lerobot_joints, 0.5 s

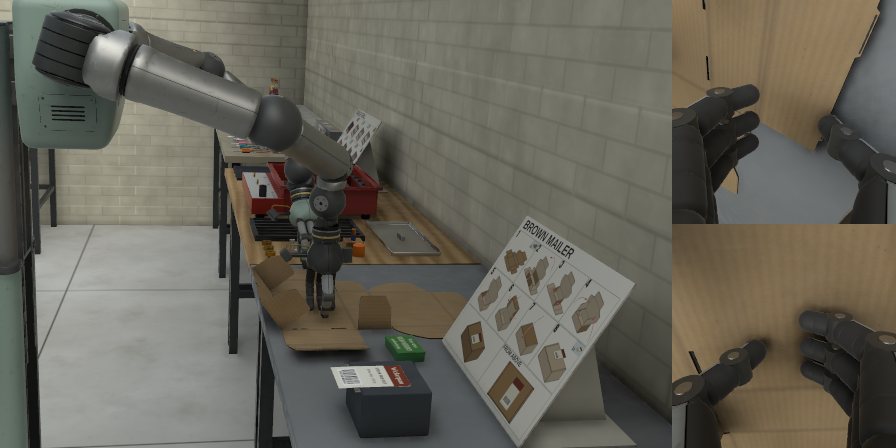R joints 73 6 -104 64 -69 -9 58, 544 -27 818, 1 -2 -100, -1 100 -2, 26, tips 0 -24 143, 23 20 144, 0 20 144, -23 20 144. L joints 75 51 -110 80 -37 20 41, 554 255 842, 8 -51 -86, -12 85 -51, 47, tips 0 37 146, 23 -28 146, 0 -28 146, -23 -28 147. Torso joints 828. Base. Camera 252 -1653 1415, 18 95 -24, 98 -17 5
{"right_j1.pos": 73.0, "right_j2.pos": 6.4, "right_j3.pos": -103.8, "right_j4.pos": 64.3, "right_j5.pos": -69.1, "right_j6.pos": -9.4, "right_j7.pos": 58.0, "right_grip.pos": 21, "right_thumb_x.pos": 0.0, "right_thumb_y.pos": -23.5, "right_thumb_z.pos": 142.5, "right_index_x.pos": 23.0, "right_index_y.pos": 20.3, "right_index_z.pos": 143.7, "right_middle_x.pos": 0.0, "right_middle_y.pos": 20.3, "right_middle_z.pos": 143.8, "right_ring_x.pos": -23.0, "right_ring_y.pos": 20.2, "right_ring_z.pos": 143.9, "left_j1.pos": 74.9, "left_j2.pos": 51.2, "left_j3.pos": -110.0, "left_j4.pos": 80.2, "left_j5.pos": -37.4, "left_j6.pos": 19.7, "left_j7.pos": 40.6, "left_grip.pos": 38, "left_thumb_x.pos": 0.0, "left_thumb_y.pos": 37.4, "left_thumb_z.pos": 146.1, "left_index_x.pos": 23.0, "left_index_y.pos": -27.8, "left_index_z.pos": 146.1, "left_middle_x.pos": 0.0, "left_middle_y.pos": -27.6, "left_middle_z.pos": 146.4, "left_ring_x.pos": -23.0, "left_ring_y.pos": -28.3, "left_ring_z.pos": 146.6, "t1.pos": 828.3, "forward.pos": 0.0, "left.pos": 0.0, "turn_left.pos": 0.0}

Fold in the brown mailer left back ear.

{"right_j1.pos": 71.4, "right_j2.pos": 6.3, "right_j3.pos": -104.8, "right_j4.pos": 62.7, "right_j5.pos": -67.4, "right_j6.pos": -9.5, "right_j7.pos": 56.7, "right_grip.pos": 31, "right_thumb_x.pos": 0.0, "right_thumb_y.pos": -29.1, "right_thumb_z.pos": 145.0, "right_index_x.pos": 23.0, "right_index_y.pos": 27.8, "right_index_z.pos": 147.0, "right_middle_x.pos": 0.0, "right_middle_y.pos": 27.7, "right_middle_z.pos": 146.3, "right_ring_x.pos": -23.0, "right_ring_y.pos": 27.6, "right_ring_z.pos": 146.6, "left_j1.pos": 74.8, "left_j2.pos": 55.1, "left_j3.pos": -108.0, "left_j4.pos": 82.1, "left_j5.pos": -33.0, "left_j6.pos": 28.8, "left_j7.pos": 40.8, "left_grip.pos": 22, "left_thumb_x.pos": 0.0, "left_thumb_y.pos": 16.8, "left_thumb_z.pos": 141.6, "left_index_x.pos": 23.0, "left_index_y.pos": -28.0, "left_index_z.pos": 146.1, "left_middle_x.pos": 0.0, "left_middle_y.pos": -28.4, "left_middle_z.pos": 146.2, "left_ring_x.pos": -23.0, "left_ring_y.pos": -28.0, "left_ring_z.pos": 146.6, "t1.pos": 826.9, "forward.pos": -0.2, "left.pos": 0.2, "turn_left.pos": 0.0}
